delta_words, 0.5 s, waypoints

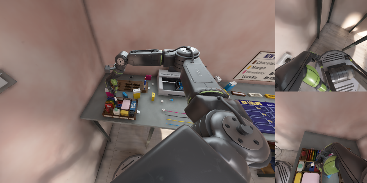R -154 441 401, 11 93 -35, -88 26 41, 6, tips 15 36 124, 23 59 125, 7 56 125, -10 41 61, -21 40 55. L -205 788 -106, 67 74 -4, 53 -52 -67, 96, tips 15 12 123, 21 -106 124, 4 -106 125, -13 -107 122, -28 -104 102. Base. Head -33 48. Camera 1419, 0 74 67, 100 0 0

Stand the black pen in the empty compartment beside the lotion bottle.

R left 1 down 11 near 2 tipaway 0 close 6t500502499i500498499m500499499r500500500l501500501 L right 0 tipaway 0 B500500500
